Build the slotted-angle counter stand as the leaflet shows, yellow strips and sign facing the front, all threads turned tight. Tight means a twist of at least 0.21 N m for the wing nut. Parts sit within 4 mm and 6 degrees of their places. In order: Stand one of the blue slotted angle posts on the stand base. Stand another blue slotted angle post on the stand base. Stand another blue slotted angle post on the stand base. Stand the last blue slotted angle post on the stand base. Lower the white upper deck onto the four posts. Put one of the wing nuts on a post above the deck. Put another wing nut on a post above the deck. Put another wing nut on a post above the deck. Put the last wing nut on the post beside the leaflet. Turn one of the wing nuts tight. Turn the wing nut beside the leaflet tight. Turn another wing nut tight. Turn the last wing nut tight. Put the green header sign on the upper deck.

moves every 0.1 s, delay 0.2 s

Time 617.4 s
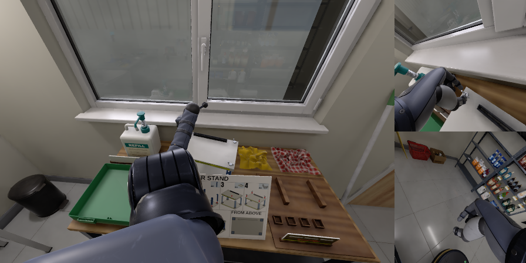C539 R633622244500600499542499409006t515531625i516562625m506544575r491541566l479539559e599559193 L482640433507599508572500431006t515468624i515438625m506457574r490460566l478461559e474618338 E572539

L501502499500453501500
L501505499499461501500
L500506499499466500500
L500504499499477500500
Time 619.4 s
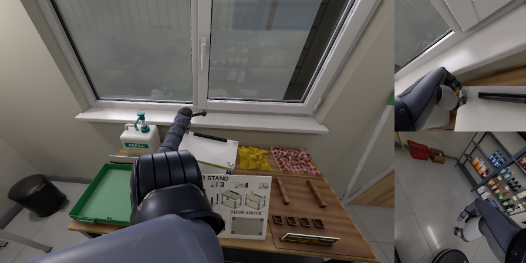C539 R633622244500600499542499409006t515531625i516562625m506544575r491541566l479539559e599559193 L483645433500600500510500400007t515469624i515438625m506457574r490460566l478461559e459616334 E572539

L501500499503555504500
L501500499504554503500t499499500
L500500499503553502500
L500500499502552500500t499498500
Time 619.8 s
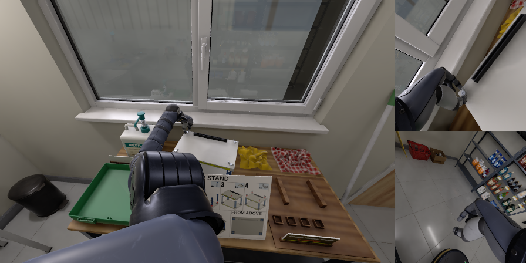C539 R633622244500600499542499409006t515531625i516562625m506544575r491541566l479539559e599559193 L483645432493600506433500426007t515469625i515438625m506457574r490460566l478461559e448607338 E572539

L500499500502536499500
L501497500500497499500
L501496500499464500500e497530477
L500494500498450499500t499497499e500535471
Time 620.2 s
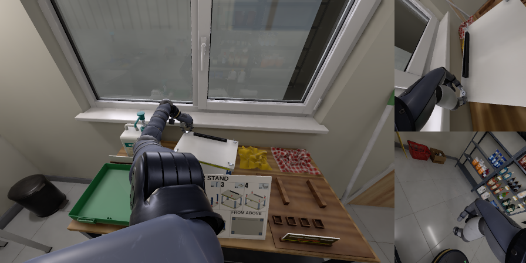C539 R633622244500600499542499409006t515531625i516562625m506544575r491541566l479539559e599558193 L483645432499599514401501486008t515470625i515438625m506457574r490460566l478461559e452596348 E572539

L500492501497446498500t500500499e502527477
L500492502497445496500t501501500e506521483
L500493502498444495500
L499494502498443494500
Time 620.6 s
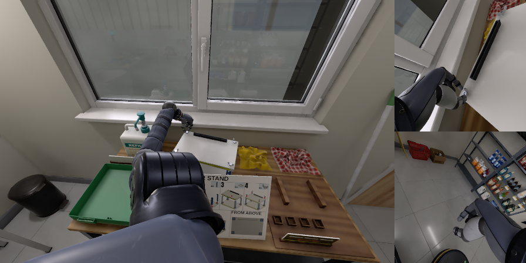C539 R633622244500600499542499409006t515531625i516562625m506544575r491541566l479539559e599559193 L483642433493600505436500423005t514468624i515438625m506457574r490460566l478461559e451610337 E572539

L498497501499442493500
L499499500501441493500
L499500498503441494500
L500500498504441495500
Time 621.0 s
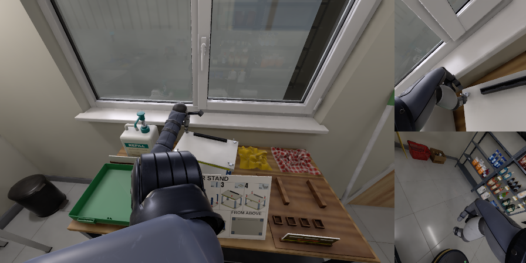C539 R633622244500600499542499409006t515531625i516562625m506544575r491541566l479539559e599559193 L483641433502600500515500401006t515469625i515438625m506457574r490460566l478461559e463617335 E572539

L500500498504441496500
L501499499503441498500
L501499499502441500500e544474529
L501501499501448501500
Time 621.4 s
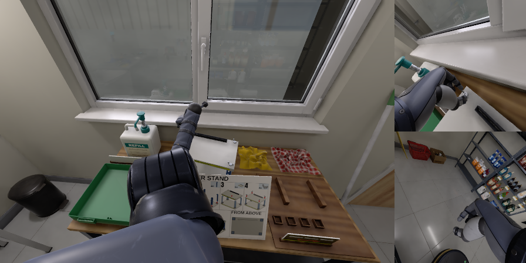C539 R633622244500600499542499409006t515531625i516562625m506544575r491541566l479539559e599559193 L482641432507599509579500439006t515469625i515438625m506457574r490460566l478461559e477617338 E572539

L501503499500458501500
L501505499499464500500
L500506500499476500500
L500505500500504501500
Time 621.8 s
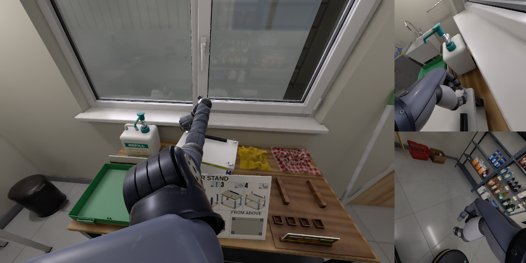C539 R632622244500600499542499409006t515531625i516562625m506544575r491541566l479539559e599558193 L483642432499599513600500510006t515469625i515438625m506457574r490460566l478461559e493605349 E572539

L499505499501528501500
L498505498500540500500
L498503500499548500500
L499502501498555500500e456530470
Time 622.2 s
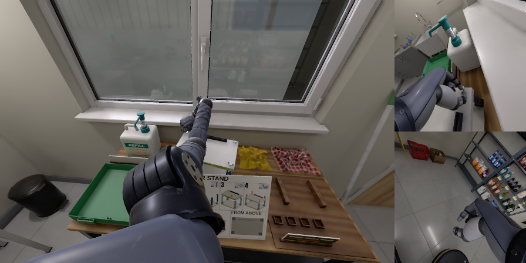C539 R633622244500600499542499409006t515531625i516562625m506544575r491541566l479539559e599559193 L483644432498599513599501511007t515469625i515438625m506457574r490460566l478461559e494605349 E572539

L499501502497559502500
L500501502496559503500t499499499
L501500502496559505500t498499499
L501500501497559506500
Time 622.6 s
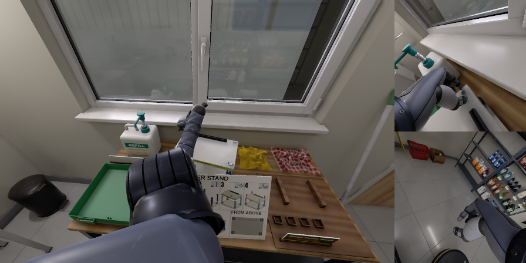C539 R633622244500600499542499409006t515531625i516562625m506544575r491541566l479539559e599559193 L482645433506599508578501438007t516469625i515438625m506457574r490460566l478461559e477618338 E572539

L502500501499559507500
L502500501500558507500
L502500500501557506500t499499500
L501500499503556505500
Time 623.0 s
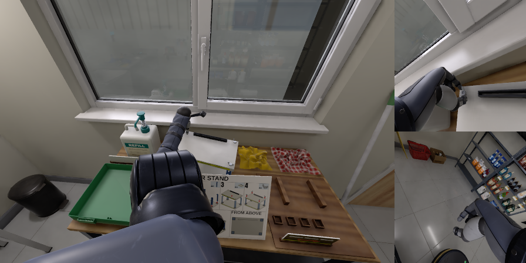C539 R633622244500600499542499409006t515531625i516562625m506544575r491541566l479539559e599559193 L483645433499600500503500400007t515469624i515437625m506457574r490460566l478461559e459616334 E572539

L501500499504555504500
L500500499503554503500
L500499499503552501500t499498500
L500500499502551500500
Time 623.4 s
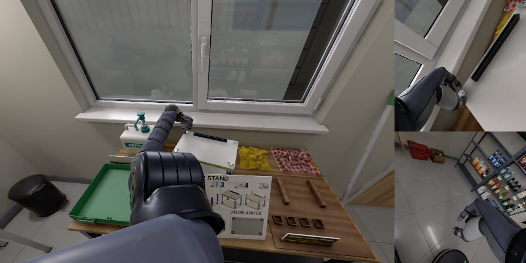C539 R633622244500600499542499409006t515531625i516562625m506544575r491541566l479539559e599559193 L483645432493599508428500430007t515469624i515438625m506457574r490460566l478461559e449607338 E572539

L500499500501525500500
L501497501499485499500e503516490
L501496500498458499500t499497499
L500493500497448498500
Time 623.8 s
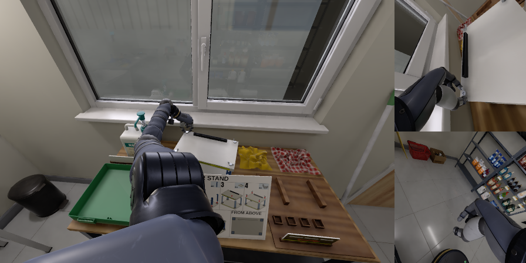C539 R633622244500600499542499409006t515531625i516562625m506544575r491541566l479539559e599559193 L483645432497599514402500481007t515470625i515438625m506457574r490460566l478461559e452600345 E572539

L500492501497446497500t500499500e502523479
L500492501497445496500t501501500e511521485
L500493502497444495500e519519491
L499496501498443493500
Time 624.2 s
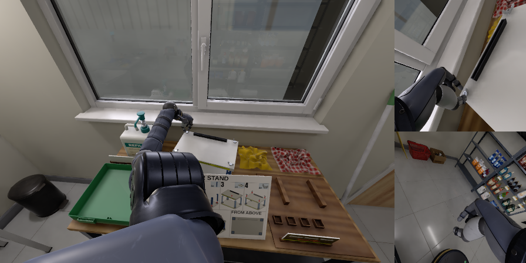C539 R633621244500600499542499409006t515531625i516562625m506544575r491541566l479539559e599558193 L483642433494600507433501426005t514467624i515438625m506457574r490460566l478461559e451608338 E572539

L498499500499442492500t500501500
L498500499501441493500
L499500499502441494500
L500501498503441495500
